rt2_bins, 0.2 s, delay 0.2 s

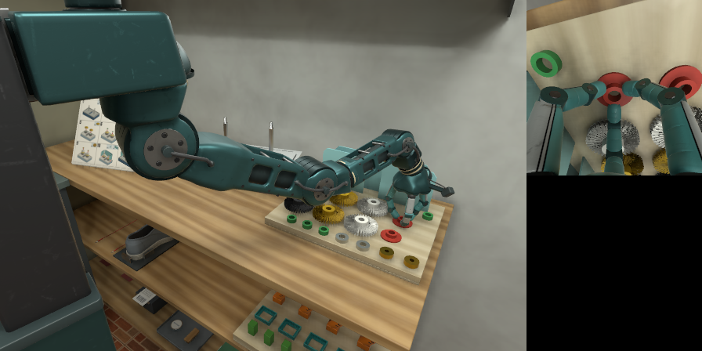R 700 -137 842, 0 0 -100, -89 46 0, 24, tips 0 -20 151, 18 10 151, -17 10 151. Base. Camera -101 -460 1366, 58 68 -45, 76 -65 0

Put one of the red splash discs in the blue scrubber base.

0 128 132 140 128 128 128 242 128 129 127 126 127 127 130 127 127 128 128 128
